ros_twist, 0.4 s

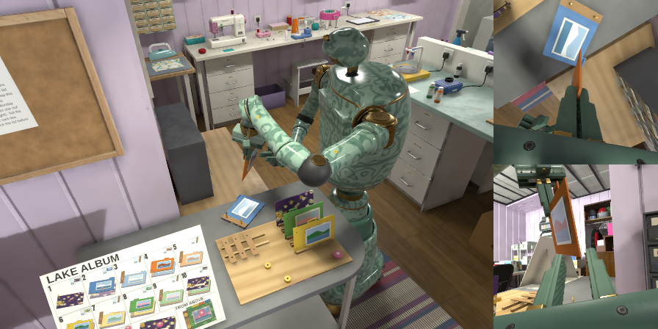R 397 -20 153, 68 57 46, 56 -81 16, 25. L 484 132 272, 12 -17 -98, 86 -47 19, 2. Base. Camera 566 1094 936, -7 -81 -59, -99 13 -7

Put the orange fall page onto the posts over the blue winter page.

right_twist: {linear: {x: 0.049, y: 0.019, z: 0.015}, angular: {x: -0.09, y: 0.03, z: 0.66}}
right_gripper: {position: 0.022}
left_twist: {linear: {x: 0.000, y: 0.000, z: 0.001}, angular: {x: 0.00, y: 0.00, z: 0.00}}
left_gripper: {position: 0.000}
cmd_vel: {linear: {x: 0.000, y: 0.000}, angular: {z: 0.000}}
